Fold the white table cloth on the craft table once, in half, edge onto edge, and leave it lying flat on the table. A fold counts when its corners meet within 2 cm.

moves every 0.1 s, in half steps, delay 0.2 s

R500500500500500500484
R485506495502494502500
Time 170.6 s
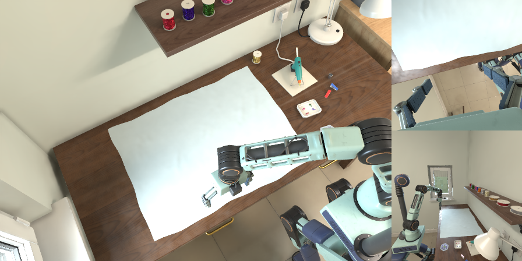C561 R513775338500600500587500549138e597682339

R462518486505486507462
R438530475508478510500
R423534470511474515460
R415536468513470517500
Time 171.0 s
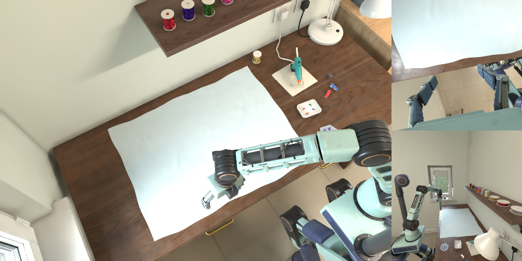C561 R507778336497600502583502555107e595683338

R413534468513468517471
R413532468511468517500
R413530466511468517486
R415526468513468517500
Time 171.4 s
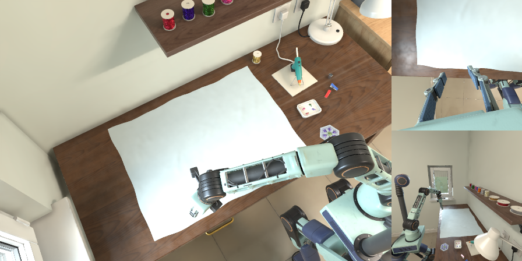C561 R488785330485598509568504573059e584691334

R419522469512468519488
R420520471510470519500
R416520472510470519491
R414530472511472515500
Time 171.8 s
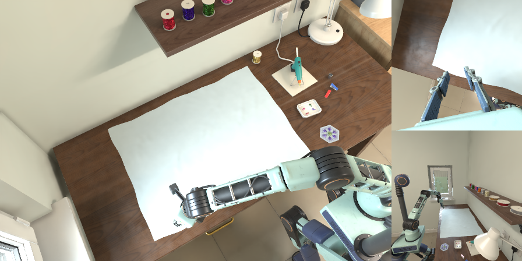C561 R471791323471595513549503587041e575701330

R420536473508478512500
R433540476504486509500
R450538484503492507500
R469526490
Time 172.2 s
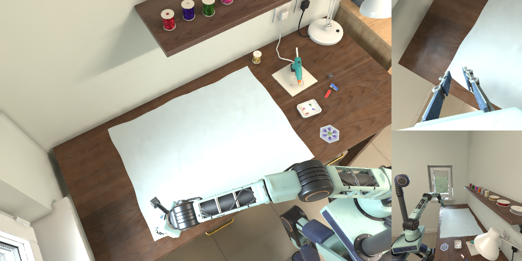C561 R453798318461591513532500595036e566714326

hold
hold
hold
hold
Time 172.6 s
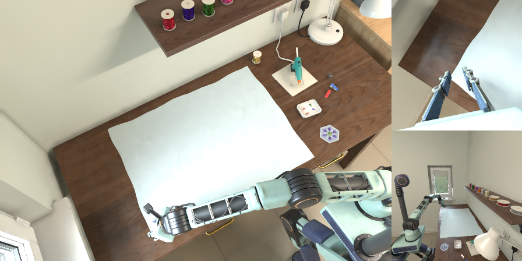C561 R448802316459590513530500595036e561724324

R498516500
R498532498
R498540498
R500536500
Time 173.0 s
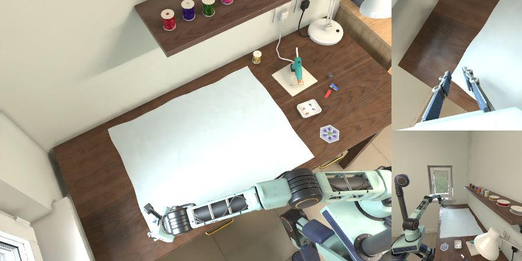C561 R448804316458590513530500595036e561724324

R500528500
R500520500
R500516500
R502518500
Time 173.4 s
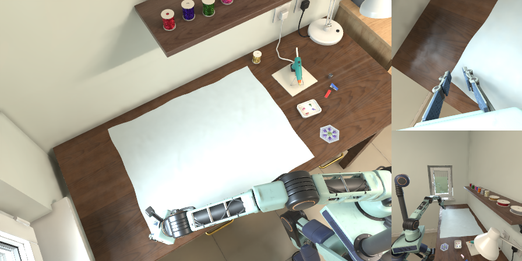C561 R447811315458590513530500595036e560727324

hold
hold
hold
R501506504500500500491
R503506507500500500490
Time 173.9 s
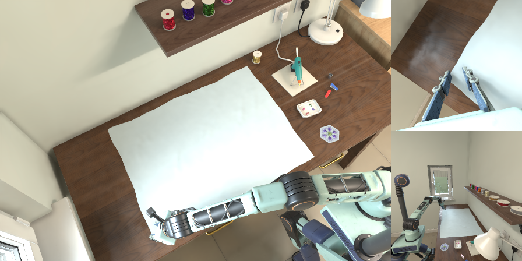C561 R448813316458590513530500595036e560728324

R502506511500500500490
R502506509498500500490
R504506509498500498490
R504506509500500498490
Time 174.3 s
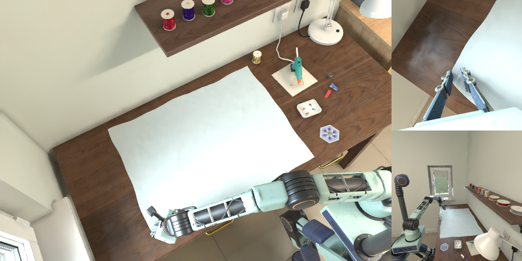C561 R448813317458590513530500595024e560727324

R503506507500500500492
R503504507500500500495
hold
hold
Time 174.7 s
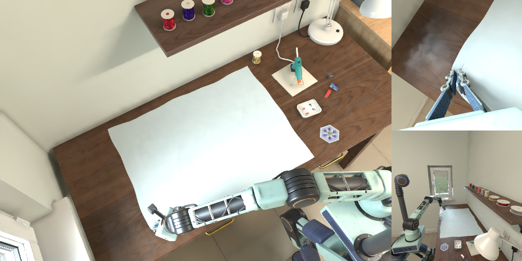C561 R449814319458590513530500595004e560726325

hold
R500502500
R502494502
R503478505498502500500
R504458509498502502500
R508444512498502502500
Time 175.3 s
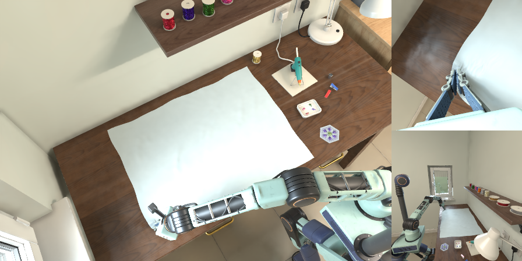C561 R449813320458590513530500595002e561725326

R509438514498504502500
R511436515498506502500
R513434517495506503500
R515428517495506503500
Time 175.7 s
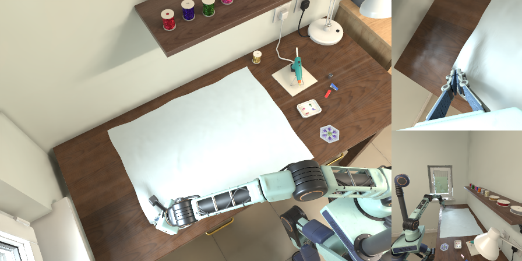C561 R451801322457589513533502594002e564718328

R516422520495506503500
R518416522495506503500
R521412527493508503500
R523410525493508503500
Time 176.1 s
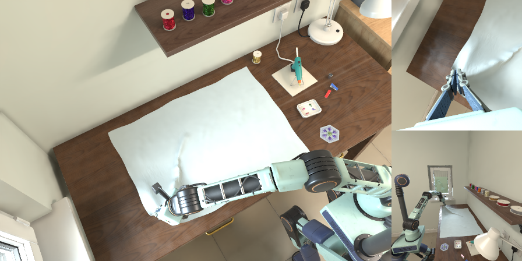C561 R454785326455589512537507593002e570707331

R529412526493510505500
R532414531491512506500
R538418534489512506500
R541424537489514506500
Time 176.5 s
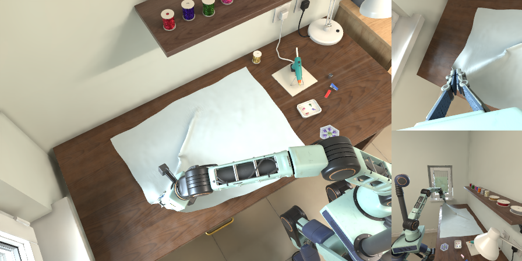C561 R460765332452587510543513589002e579697335

R549426539486516507500
R553432542482516509500
R558438545480516508500
R562444546480516506500
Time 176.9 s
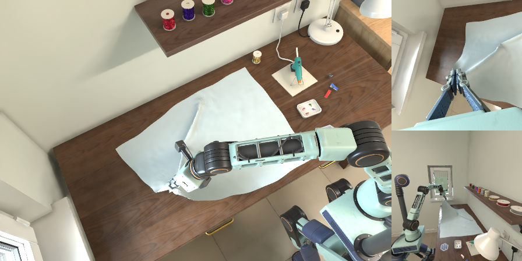C561 R470749340448585507551525582002e592685339

R568450547480520506500
R573462550479522504500
R575476550482524500500
R580490549482524496500
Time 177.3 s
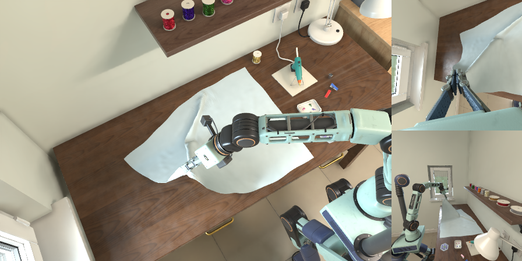C561 R484737350443582501560540570002e609676343

R582500548483526492500
R584504548486526491500
R582508546486526491500
R582510546484526490500
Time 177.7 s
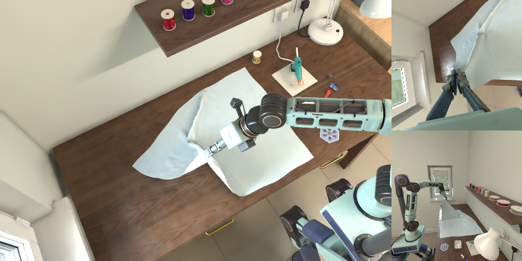C561 R502735361445584501572547551002e625671342

R582512548484526489500
R582514546484526489500
R580522545486526489500
R575534542487526485500
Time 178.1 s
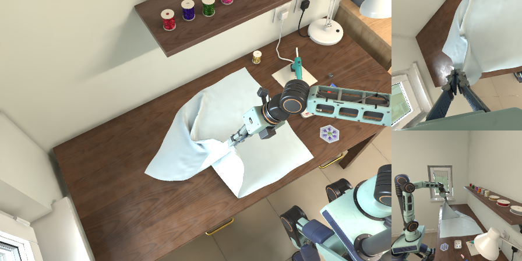C561 R521737370450587501583547530002e636669340

R568548539487526483500
R562560535490524481500
R557566530492520480500
R553572529494520478500
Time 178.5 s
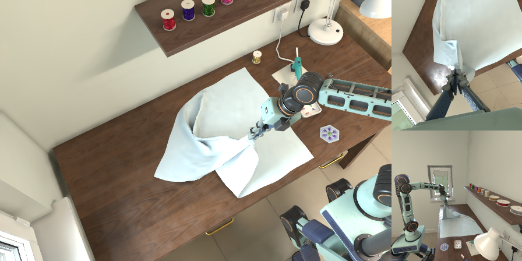C561 R537746379459591500591541508002e642669339

R552572527496520481500
R552572527496518481500
R553574529496516481500
R553572531497516483500
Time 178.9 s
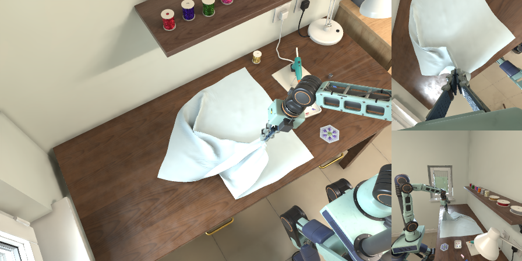C561 R549761385473596500596527492002e640669340

R555570530498516481500
R557568530498516479500
R555570530500516482500
R555572530499514484500
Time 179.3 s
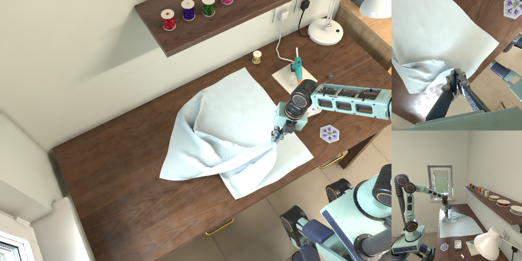C561 R560777392487599500597513480002e634670344

R556568528501510486500
R556568528500508490500
R552560525501504494500
R546556524
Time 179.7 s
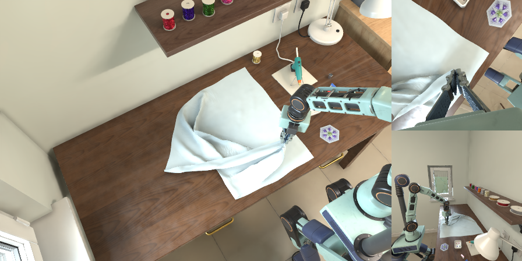C561 R573793398498600500596502471002e628671350

R545550521
R545548521
R541544519
R532536515
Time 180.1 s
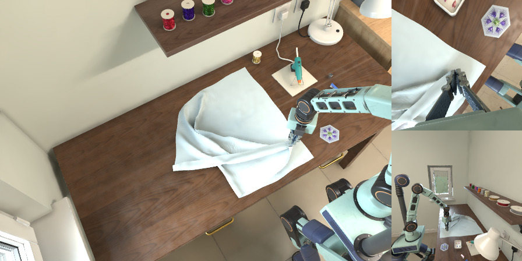C561 R583805403500600500595500470002e624673355

R522524511
hold
R502502500
hold
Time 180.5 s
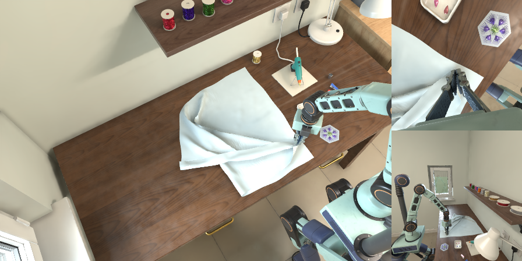C561 R590812406500600500595500470002e622674359

hold
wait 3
R500496500500500500516
R500492500500500500534
R498486502
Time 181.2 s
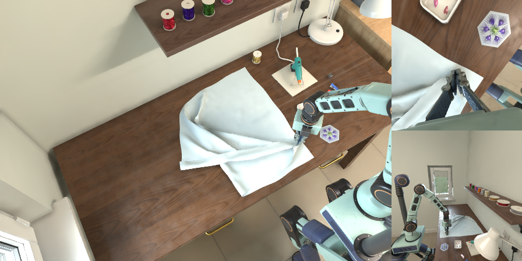C561 R590812406500600500595500470002e622674360

R494480501
R482466498500496500500
R468452495502490500500
R449444491506482501500
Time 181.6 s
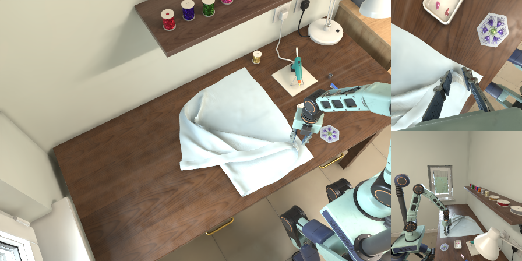C561 R589809406500600500595500470036e623674358

R431444488509476504500
R417450487511472504500
R407458485511468504504
R405468484509466504500
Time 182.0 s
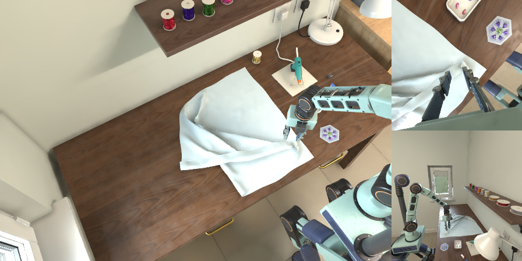C561 R578798404498600504598503482036e627672352

R403474484511466506505
R403478484511468506500
R403484484511468504500
R401490484511466506500
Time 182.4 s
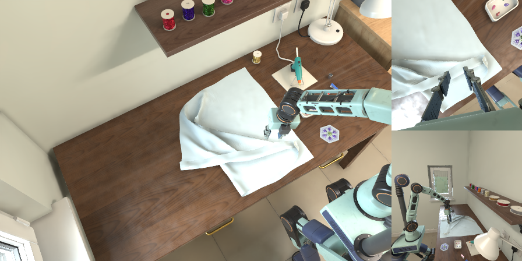C561 R558790401493599512600506507041e623672351

R403494484511466506500
R407498485513466507500
R411502486513466507500
R413504486511466506500
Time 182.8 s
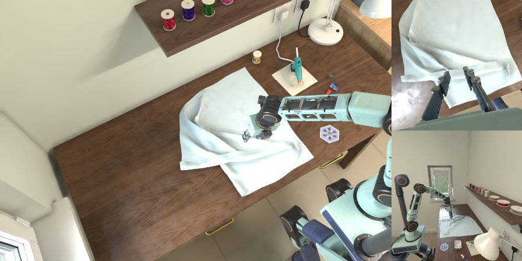C561 R537787398486597518594507532041e615675352

R417504489511468506500
R417508487511468506500
R415508485513466507503
R411510488513468507500
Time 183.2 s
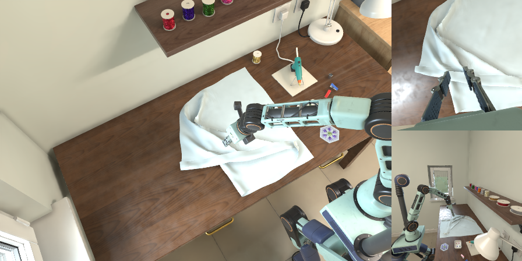C561 R517788395478595522583506555041e605679354

R405510486511468506500
R403514484509472504500
R407516487507478504500
R415522488505484503500
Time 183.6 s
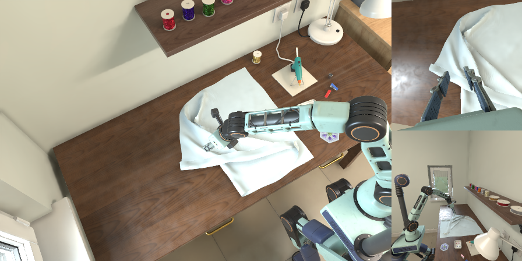C561 R498790392469592524566503575044e595685356

R423526488505486505500
R438526491
R454522495502496502500
R476512497
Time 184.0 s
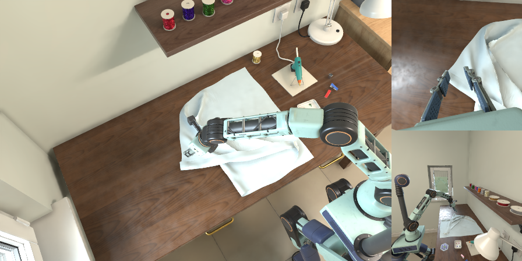C561 R479794390465591523555500583044e582696358

hold
hold
hold
hold
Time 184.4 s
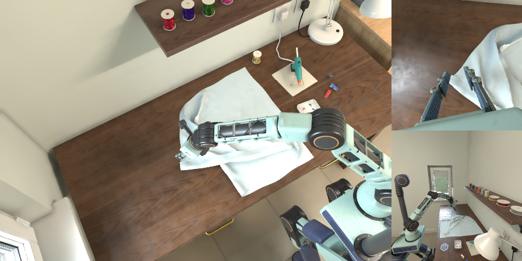C561 R472797389463590523554500584044e578701358

R500500500
R498500498500494500500
R499502494498486498500
R500502492499480494500
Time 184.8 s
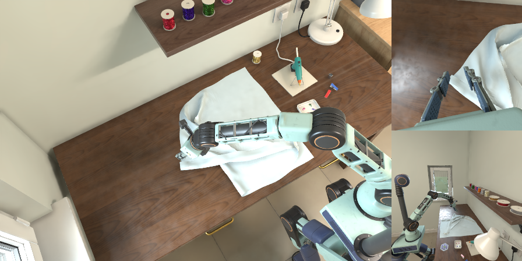C561 R472797389463590523553500585044e578701358

R499502487500474492500
R499504485498472491503
R499504487497472493500
R497504487497472493500
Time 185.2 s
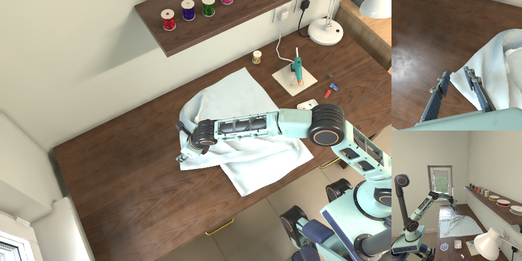C561 R472798387464592517539498592045e578702362

R497506487498472491500
R497506487498472491500
R499508487497474493500
R499508485497474493504
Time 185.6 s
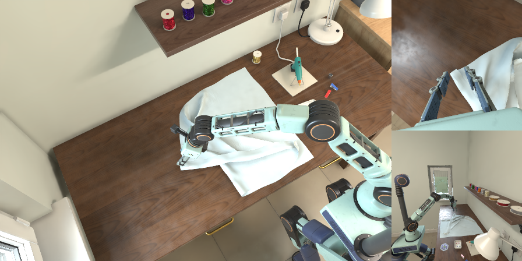C561 R472799384467594508518498598047e577705367

R499512487498472491500
R496516489499474494506
R498524489499482496500
R499530494499488496500
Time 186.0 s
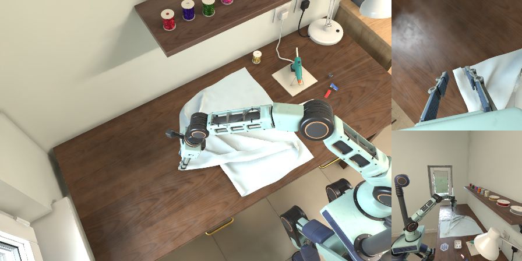C561 R471801381472596500497500600053e575710370

R498538498
R498538500
R500538498
R500528500
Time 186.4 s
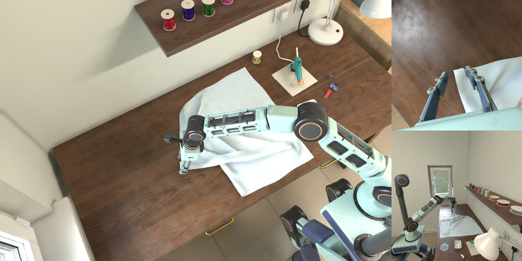C561 R471808380475597497490500599054e572715372

hold
hold
hold
hold
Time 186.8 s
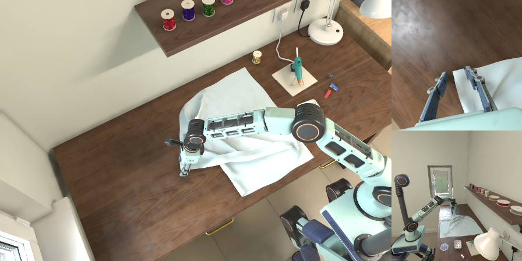C561 R471813380474597497490500599054e571717372

R501498494500500500489
R502498488500500500478
R503498486
R502498488500500500479
R500496488
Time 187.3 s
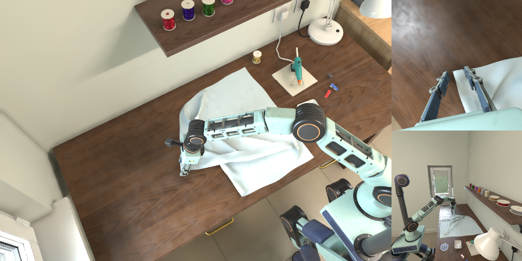C561 R471812379474597497490500600042e572717372

R500496488
hold
R500500498
hold
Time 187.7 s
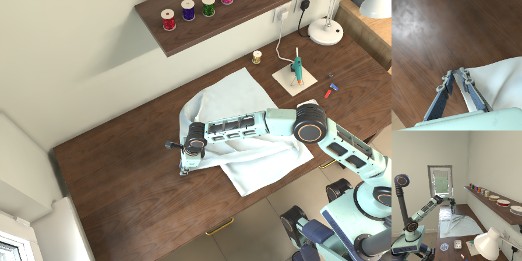C561 R471812376474597497490500600021e572715371

R500500500
R500500500500500500490
R501500494
R502500488500500500490
R501500486500500500493
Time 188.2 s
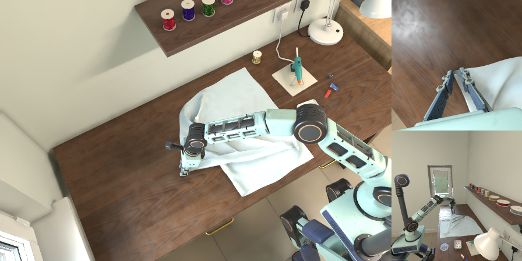C561 R471812376474597497490500600019e572715370

R500500488500500500495
hold
R500500498500500500495
hold
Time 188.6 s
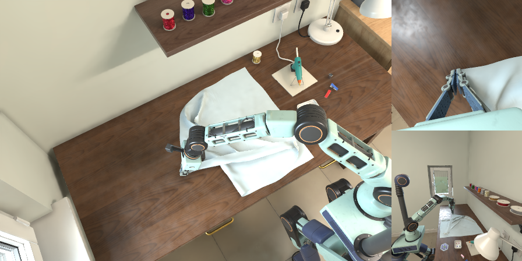C561 R472812373474597497490500600002e572714369

hold
R505484505500502500500
R510468512500504500500
R514452521502506502500
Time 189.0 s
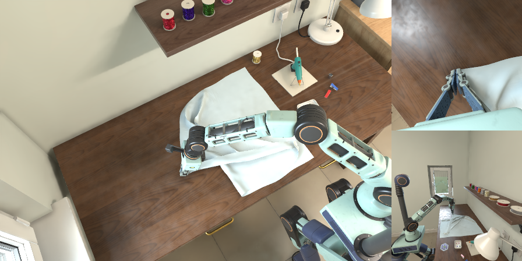C561 R472812373474597497490500600002e572714369

R516446530502506502500
R521440537502508502500
R524438542500510502500
R529434549502514502500
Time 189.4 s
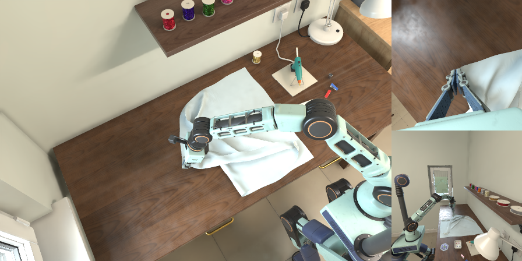C561 R475801378473596499495499600002e577708370

R533432556501516504500
R538434565501516504500
R539440569501516504500
R538448571503518505500
